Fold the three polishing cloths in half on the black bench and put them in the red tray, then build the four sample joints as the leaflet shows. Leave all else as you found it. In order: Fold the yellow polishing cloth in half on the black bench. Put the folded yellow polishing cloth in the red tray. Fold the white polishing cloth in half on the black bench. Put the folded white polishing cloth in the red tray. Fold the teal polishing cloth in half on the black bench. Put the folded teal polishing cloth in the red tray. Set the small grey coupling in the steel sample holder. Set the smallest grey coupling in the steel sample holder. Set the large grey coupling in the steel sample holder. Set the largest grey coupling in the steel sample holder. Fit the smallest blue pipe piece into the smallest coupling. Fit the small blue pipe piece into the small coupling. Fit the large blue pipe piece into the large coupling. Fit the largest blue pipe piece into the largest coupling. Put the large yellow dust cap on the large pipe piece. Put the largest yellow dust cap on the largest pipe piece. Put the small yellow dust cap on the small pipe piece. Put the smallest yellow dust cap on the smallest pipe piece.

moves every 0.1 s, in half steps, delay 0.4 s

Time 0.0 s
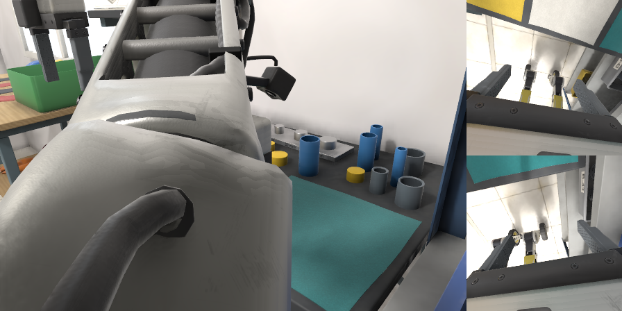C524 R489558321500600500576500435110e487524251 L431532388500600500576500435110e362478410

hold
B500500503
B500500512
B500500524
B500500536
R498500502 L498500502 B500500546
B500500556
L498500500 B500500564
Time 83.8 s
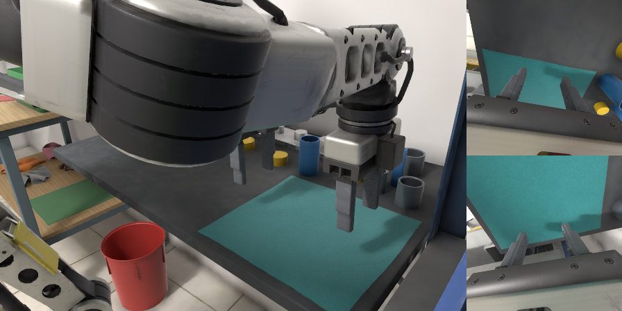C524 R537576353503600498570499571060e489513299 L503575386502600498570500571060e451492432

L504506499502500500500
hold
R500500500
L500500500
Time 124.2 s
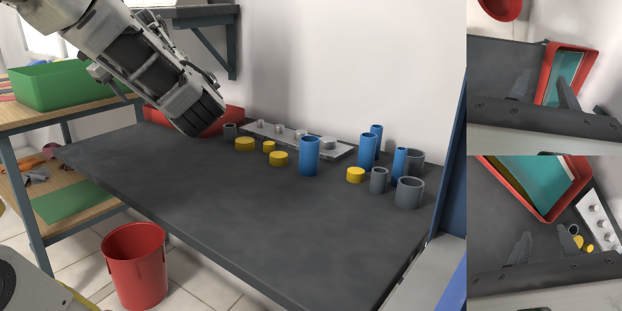C524 R467565464532590530590461520045e479542387 L422564498533588534562453563045e341480471

R524502496508532511500
R526502498510530511500
R526504496510530511500
R526504496508532511500
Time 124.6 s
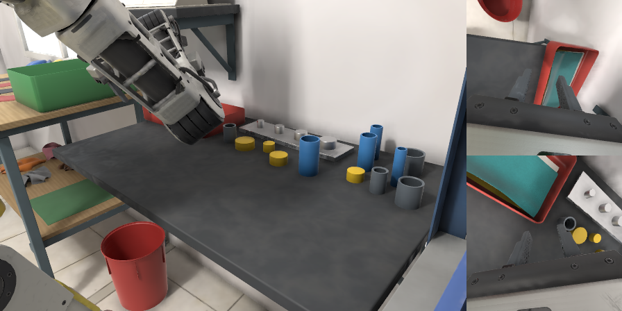C524 R473566463531591528595470492045e478544384 L422564498533588534562453563045e341480471

R524502498508532513500
R524502498510532513500
R526502496510532511497
R526504496510530511500
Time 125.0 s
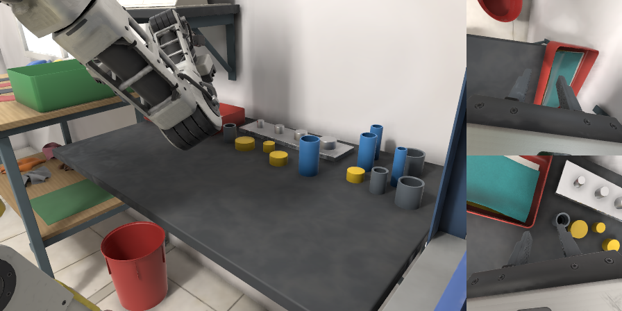C524 R478567462530591528593478471045e477546383 L422564498533588534562453563045e341480471

R524502496510530511500
R524502496508532511500
R524504498508530511500
R520512501505518507500
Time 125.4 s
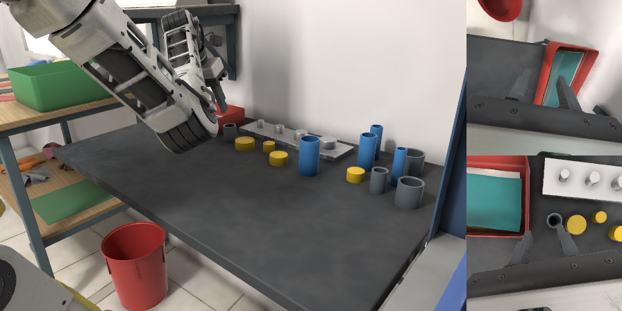C524 R483567462528592527585489449042e476547382 L422564498533588534562453563045e341480471

R517520503
R515522506
R513520506
R509514505
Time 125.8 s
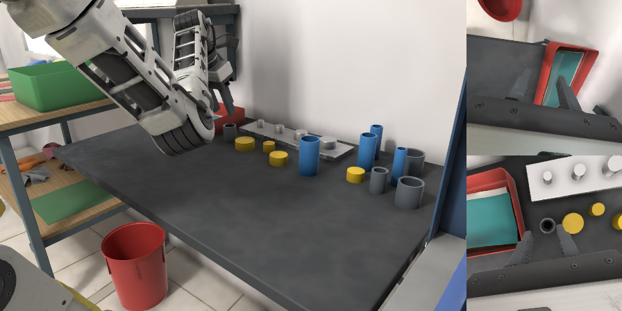C524 R488568461526593527572500431042e474548382 L422564498533588534562453563045e341480471

hold
R500500500
hold
R500502500
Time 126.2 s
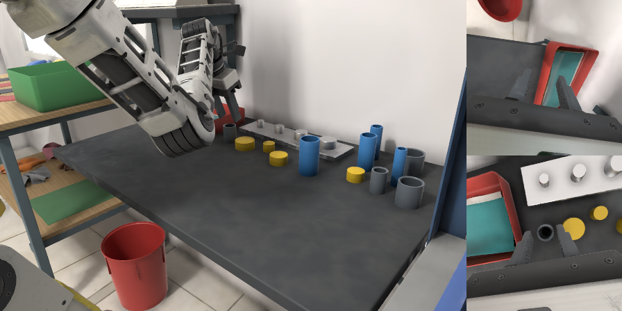C524 R491573463526593527572500430042e475548381 L422564498533588534562453563045e341480471

R500516500
R500530500
R498536500
R498536500e500506490
R500530500e502504489
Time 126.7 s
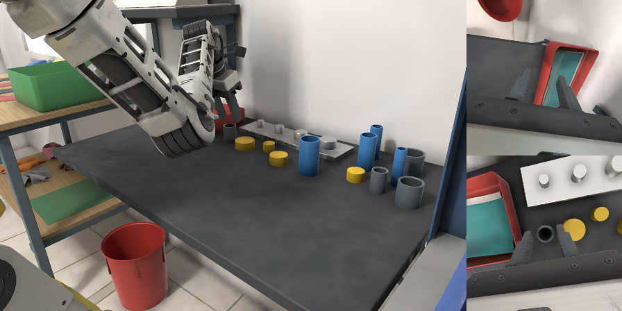C524 R492573463526593527572500430042e475548381 L422564498533588534562453563045e341480471

R502520500
R500510500
hold
hold
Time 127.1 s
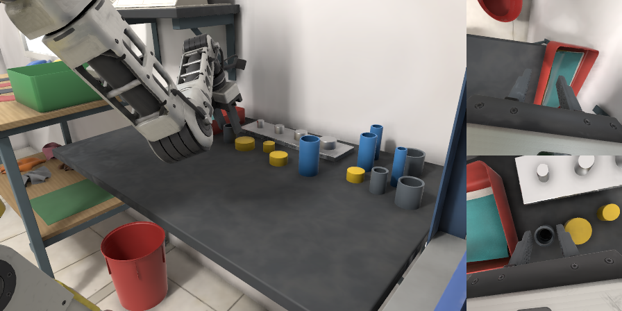C524 R491581463526593527572500430042e474550379 L422564498533588534562453563045e341480471

R500500500500500500482
hold
hold
hold
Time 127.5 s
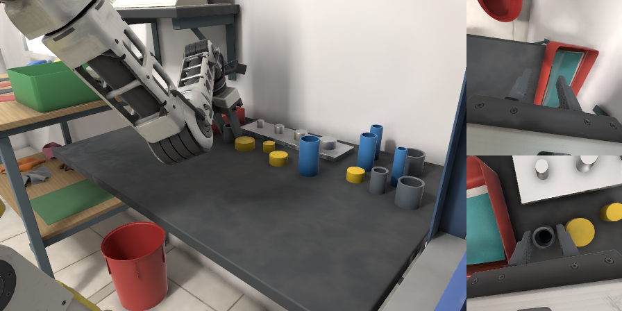C524 R491583463526593527572500430042e474550378 L422564498533588534562453563045e341480471

hold
R500500500500500500490
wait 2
R500484500
R500466500
R500458500
R502460502
R512468502
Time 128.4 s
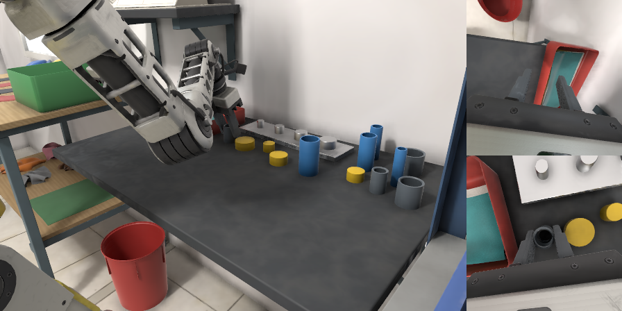C524 R491583463526593527572500430032e474550378 L422564498533588534562453563045e341480471

R523476504
R527480506
R531482505
R541488506
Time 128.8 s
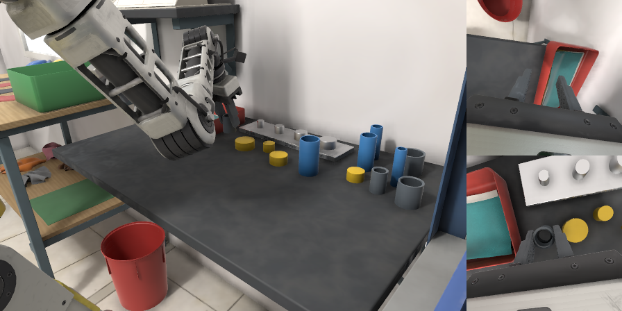C524 R492575463526593527572500430032e475549380 L422564498533588534562453563045e341480471

R553496504
R559500503
R561500502
R559500505
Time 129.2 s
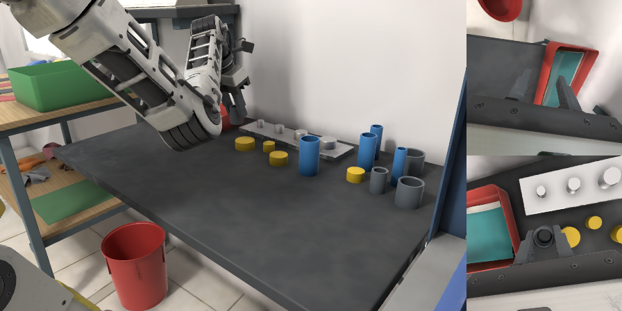C524 R497570464526593527572500430032e478546382 L422564498533588534562453563045e341480471

R559498503
R559500503
R555500503
R535506503
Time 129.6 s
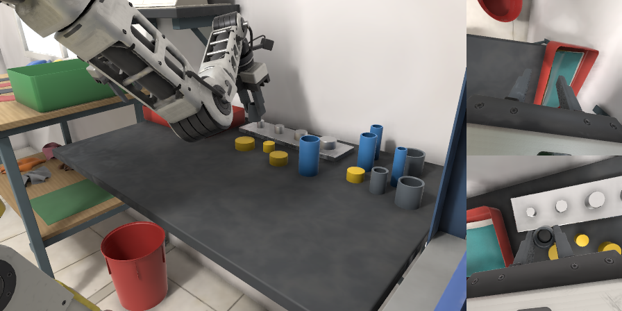C524 R509570465526593527572500430032e482542383 L422564498533588534562453563045e341480471

R512512500
R500514500
R498514500
hold
